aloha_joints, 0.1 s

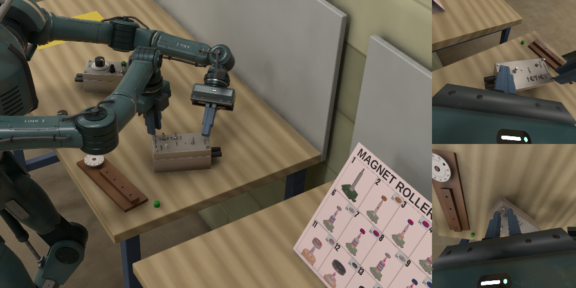R joints 90 -3 -92 79 -92 87 -70, 426 110 101, 5 3 -100, 45 89 5, 16. L joints 66 32 -62 60 -60 80 -80, 562 114 95, -12 -82 -57, -99 14 1, 0. Torso joints 399. Base. Camera 687 -1362 1247, -5 78 -63, 100 8 2
[1.149, 0.562, -1.076, 1.044, -1.055, 1.393, -1.394, 0.00, 1.578, -0.059, -1.598, 1.386, -1.606, 1.514, -1.224, 0.15, 0.399, 0.000, 0.000, 0.000]

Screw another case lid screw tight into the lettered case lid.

[1.150, 0.562, -1.077, 1.045, -1.056, 1.393, -1.393, 0.00, 1.571, -0.083, -1.599, 1.331, -1.577, 1.540, -1.374, 0.15, 0.399, 0.000, 0.000, 0.000]
